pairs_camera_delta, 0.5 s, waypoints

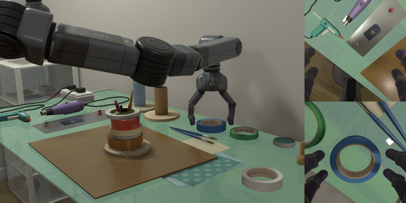R 216 64 1444, 3 97 24, -100 1 10, 117, tips 22 -68 176, 22 68 176, -22 68 176, -22 -68 176. L -432 -197 1503, 3 97 24, 98 1 -18, 151, tips 22 88 176, 22 -88 176, -22 -88 176, -22 88 176. Camera 457, -3 -97 -24

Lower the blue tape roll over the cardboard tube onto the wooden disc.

R: position x=+0 y=+17 z=+4 rotation rx=-0.2 ry=+0.3 rz=-0.1 grip=-17 thumb thumb_x=+0 thumb_y=+7 thumb_z=+0 index index_x=+0 index_y=-10 index_z=+0 middle middle_x=+0 middle_y=-8 middle_z=+0 ring ring_x=+0 ring_y=+8 ring_z=+0 | L: position x=+0 y=+0 z=+0
